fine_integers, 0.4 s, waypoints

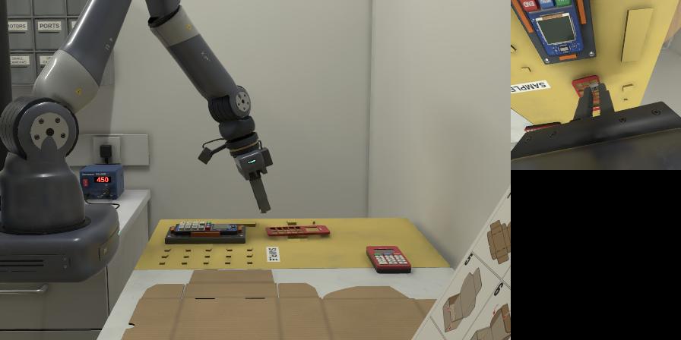R 456 229 63, 31 4 -95, -16 99 -1, 13. Base. Camera 436 -1267 393, 0 99 -17, 100 0 -1
45647,22850,6260,-2271,28180,267,1336,0,0,0

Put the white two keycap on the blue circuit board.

35617,19826,6041,-264,28291,93,957,-11,-10,0
